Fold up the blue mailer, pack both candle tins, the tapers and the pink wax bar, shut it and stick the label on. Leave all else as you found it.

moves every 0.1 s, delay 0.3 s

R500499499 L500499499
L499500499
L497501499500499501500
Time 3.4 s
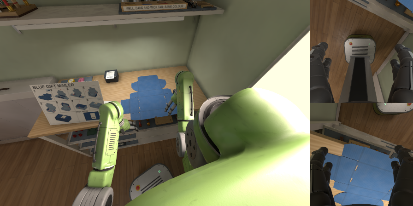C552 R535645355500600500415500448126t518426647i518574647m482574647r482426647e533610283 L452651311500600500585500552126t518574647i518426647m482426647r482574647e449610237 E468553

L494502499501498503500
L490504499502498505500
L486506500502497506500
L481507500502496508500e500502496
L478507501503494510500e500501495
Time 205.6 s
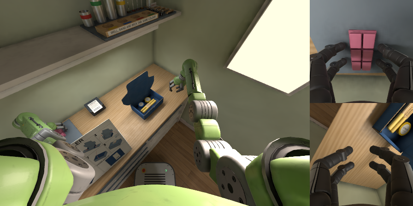C555 R539654396480597517402479502032t519476646i518524647m482524647r482476646e549595308 L316690319491599507433499426062t518539646i518461646m482461647r482539647e387606279 E500555

Lt500496500i500505500m500505500r500495500
Lt500496500i500505500m500505500r500495500
Lt500496500i500505500m500505500r500495500
Lt500496500i500505500m500505500r500495500
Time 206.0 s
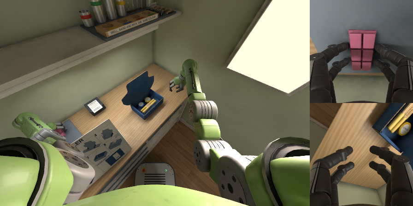C555 R539654396480597517402479502032t519476646i518524647m482524647r482476646e549595308 L316690319491599507433499426051t518533646i518466646m482466647r482534647e387606279 E500555

Lt500501500i500500501m500505500r500495500
Lt500498500i500503499m500503499r500497499
Lt500494499i500510498m500510498r500490498
Lt500489497i500517495m500516495r500484495
Lt500488497i500517496m500518495r500482495
hold
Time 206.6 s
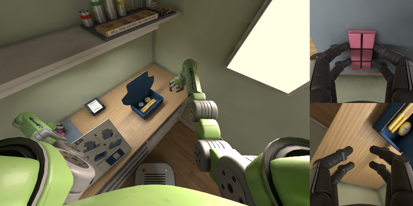C555 R539654396480597517402479502032t519476646i518524647m482524647r482476646e549595308 L316690319491599507433499426043t518530646i518470647m482472647r482529647e387606279 E500555

hold
L501485498
L500470498501499499500
L499454499
L503448500500500499500
L514451505500504500500
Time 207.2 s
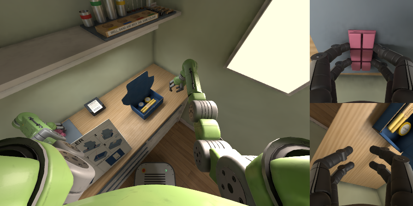C555 R539654396480597517402479502032t519476646i518524647m482524647r482476646e549595308 L316689319491599507433499426040t518528646i518472646m482472647r482528646e388607279 E500555

L526460512500507500500
L538470519499510499500
L544475525499512499500
L548478527500513499500e525506508
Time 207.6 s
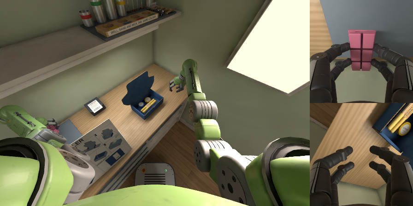C555 R539654396480597517402479502032t519476646i518524647m482524647r482476646e549595308 L317670320492599508433500426040t518528646i518472646m482472647r482528646e391605278 E500555

L549479526500513499500e522506508
L549478526499513498500
L548479525499512498500
L549481524499510499500
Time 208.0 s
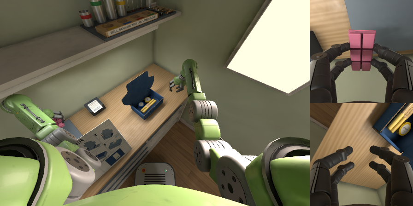C555 R539654396480597517402479502032t519476646i518524647m482524647r482476646e549595308 L334659329493599508422500437040t518528646i518472646m482472647r482528646e401607279 E500555

L552485522499507499500
L555491518499502500500
L557496515498498501500
L558499512497495501500
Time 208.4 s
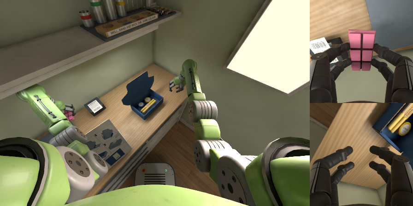C555 R538654396480597517402479502032t519476646i518524647m482524647r482476646e549595308 L353652339495600508413500451040t518528646i518472646m482472647r482528646e410608282 E500555

L559498512497494501500
L558499512498494500500
L558499511498496500500
L558498506498501500500
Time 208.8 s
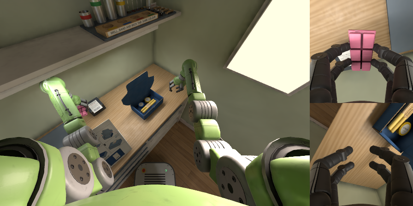C555 R538654396480597517402479502032t519476646i518524647m482524647r482476646e549595308 L375650345493600506414497450040t518528646i518472646m482472647r482528646e422609281 E500555

L558497500498507500500
L558496495499511499500
L559495493500513498500e520501487
L558495492500514498500e518502488
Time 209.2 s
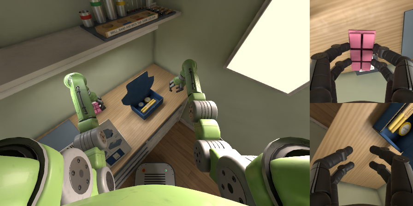C555 R538655396480597517402479502032t519476646i518524647m482524647r482476646e548595307 L398649349491600502416494446040t518528646i518472646m482472647r482528646e433608280 E500555

L558495492499514498500
L558496493499514498500
L557497494499515498500
Re500498502 L552500500500516498500e512503501
